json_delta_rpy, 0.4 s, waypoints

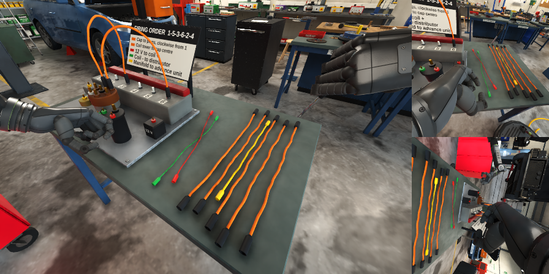R 469 -216 307, 79 12 -60, -16 99 -1, 8, tips 17 31 107, 18 63 108, 6 44 74, -10 40 66, -21 40 59. L 477 242 165, -27 -64 -72, -92 39 0, 8, tips 17 -31 107, 18 -63 108, 6 -44 74, -10 -41 66, -22 -39 59. Base. Head 0 30. Camera 176 2 444, 76 0 -65, 0 -100 0

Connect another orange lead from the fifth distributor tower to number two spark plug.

{"right": {"position": {"x": -2.0, "y": 0.0, "z": 2.0}, "rotation": {"roll": 0.2, "pitch": -0.3, "yaw": -0.1}, "grip": 0.09, "thumb": {"thumb_x": -0.1, "thumb_y": -0.8, "thumb_z": -0.1}, "index": {"index_x": 0.0, "index_y": -0.3, "index_z": 0.0}, "middle": {"middle_x": 0.0, "middle_y": 0.1, "middle_z": 0.2}, "ring": {"ring_x": -0.1, "ring_y": -0.1, "ring_z": 0.0}, "little": {"little_x": 0.3, "little_y": 0.0, "little_z": 0.0}}, "left": {"position": {"x": -1.7, "y": -1.1, "z": 0.2}, "rotation": {"roll": 0.0, "pitch": -0.3, "yaw": 0.5}, "thumb": {"thumb_x": 0.3, "thumb_y": 0.1, "thumb_z": 0.1}, "index": {"index_x": -0.4, "index_y": -0.5, "index_z": 0.5}, "middle": {"middle_x": 0.0, "middle_y": -0.1, "middle_z": 0.1}, "ring": {"ring_x": 0.0, "ring_y": -0.1, "ring_z": 0.2}, "little": {"little_x": 0.3, "little_y": 0.0, "little_z": 0.0}}, "base": {"forward": -3.9, "left": -7.8, "turn_left": 0.0}, "head": {"pan": -0.1, "tilt": 0.1}}
